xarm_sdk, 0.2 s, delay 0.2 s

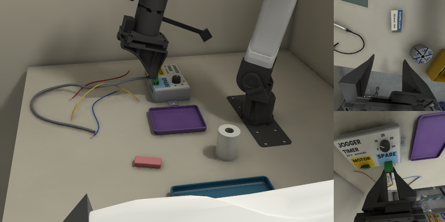R 263 -432 912, 26 2 -97, -4 100 1, 20. L 399 297 966, -3 1 -100, -2 100 1, 75. Camera 419 333 1310, -20 -82 -54, -97 22 3
right.set_servo_cartesian([263.4, -432.4, 912.5, 179.4, 14.9, -178.0])
right.set_gripper_position(223)
left.set_servo_cartesian([399.1, 296.7, 965.6, 179.5, -1.9, -179.0])
left.set_gripper_position(850)

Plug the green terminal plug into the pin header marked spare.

right.set_servo_cartesian([263.3, -432.3, 907.8, 179.4, 15.0, -178.0])
right.set_gripper_position(109)
